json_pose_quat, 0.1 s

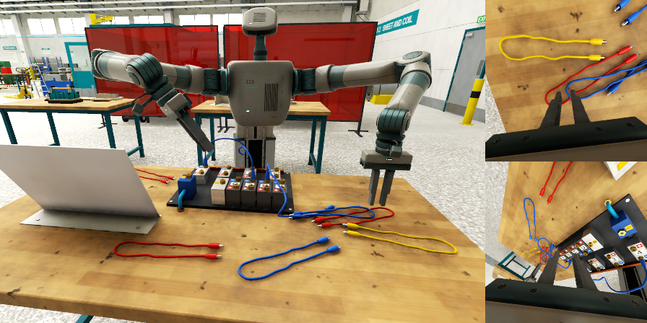R 595 -241 1097, 0 57 -82, -91 -34 -24, 34. L 646 294 914, 0 1 -100, -23 -97 -1, 22. Base. Camera 1325 -202 1327, -93 9 -36, 9 100 0
{"right": {"position": [0.595, -0.241, 1.097], "rotation": [0.252, -0.804, 0.514, 0.161], "gripper": 0.034}, "left": {"position": [0.646, 0.294, 0.914], "rotation": [0.003, -0.994, 0.114, 0.000], "gripper": 0.022}, "base": [0.000, 0.000, 0.000]}

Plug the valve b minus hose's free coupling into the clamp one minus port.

{"right": {"position": [0.596, -0.241, 1.097]}, "left": {"position": [0.646, 0.293, 0.903]}}
